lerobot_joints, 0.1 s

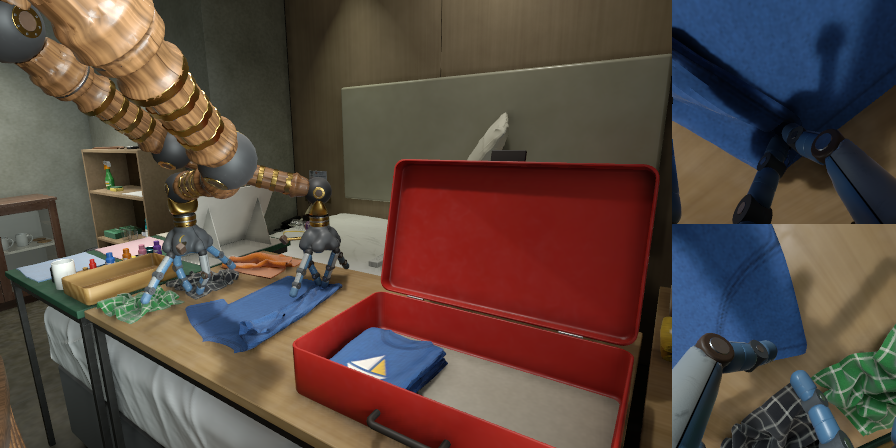R joints -33 55 -78 58 54 -80 -18, 410 401 68, 0 0 -100, -32 95 0, 27, tips 0 -23 179, 146 0 157, 0 23 179, -146 0 158. L joints 37 58 -94 62 62 -73 -41, 763 274 27, 0 0 -100, -31 95 0, 0, tips 0 11 182, 138 0 164, 0 -7 182, -137 0 166. Torso joints 498. Base. Camera 54 -756 502, 58 78 -23, 79 -61 -4
{"right_j1.pos": -32.9, "right_j2.pos": 55.0, "right_j3.pos": -78.2, "right_j4.pos": 57.8, "right_j5.pos": 53.8, "right_j6.pos": -80.4, "right_j7.pos": -18.4, "right_grip.pos": 14, "right_thumb_x.pos": 0.0, "right_thumb_y.pos": -23.4, "right_thumb_z.pos": 178.8, "right_index_x.pos": 145.7, "right_index_y.pos": 0.0, "right_index_z.pos": 157.3, "right_middle_x.pos": -0.2, "right_middle_y.pos": 23.4, "right_middle_z.pos": 178.8, "right_ring_x.pos": -145.8, "right_ring_y.pos": 0.0, "right_ring_z.pos": 157.6, "left_j1.pos": 37.2, "left_j2.pos": 57.9, "left_j3.pos": -93.9, "left_j4.pos": 62.3, "left_j5.pos": 62.1, "left_j6.pos": -72.7, "left_j7.pos": -41.2, "left_grip.pos": 0, "left_thumb_x.pos": 0.0, "left_thumb_y.pos": 11.0, "left_thumb_z.pos": 182.1, "left_index_x.pos": 138.1, "left_index_y.pos": 0.0, "left_index_z.pos": 164.4, "left_middle_x.pos": -0.4, "left_middle_y.pos": -6.8, "left_middle_z.pos": 182.5, "left_ring_x.pos": -136.7, "left_ring_y.pos": 0.0, "left_ring_z.pos": 165.6, "t1.pos": 497.7, "forward.pos": 0.0, "left.pos": 0.0, "turn_left.pos": 0.0}

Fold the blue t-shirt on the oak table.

{"right_j1.pos": -32.9, "right_j2.pos": 55.0, "right_j3.pos": -78.2, "right_j4.pos": 57.8, "right_j5.pos": 53.8, "right_j6.pos": -80.4, "right_j7.pos": -18.4, "right_grip.pos": 14, "right_thumb_x.pos": 0.0, "right_thumb_y.pos": -24.0, "right_thumb_z.pos": 179.3, "right_index_x.pos": 145.6, "right_index_y.pos": 0.0, "right_index_z.pos": 157.8, "right_middle_x.pos": -0.2, "right_middle_y.pos": 23.9, "right_middle_z.pos": 179.3, "right_ring_x.pos": -145.6, "right_ring_y.pos": 0.0, "right_ring_z.pos": 157.8, "left_j1.pos": 37.2, "left_j2.pos": 57.9, "left_j3.pos": -93.9, "left_j4.pos": 62.2, "left_j5.pos": 62.0, "left_j6.pos": -72.7, "left_j7.pos": -41.2, "left_grip.pos": 0, "left_thumb_x.pos": 0.0, "left_thumb_y.pos": -8.7, "left_thumb_z.pos": 170.4, "left_index_x.pos": 130.0, "left_index_y.pos": 0.0, "left_index_z.pos": 170.4, "left_middle_x.pos": -0.4, "left_middle_y.pos": 17.9, "left_middle_z.pos": 168.3, "left_ring_x.pos": -131.2, "left_ring_y.pos": 0.0, "left_ring_z.pos": 169.6, "t1.pos": 497.7, "forward.pos": 0.0, "left.pos": 0.0, "turn_left.pos": 0.0}
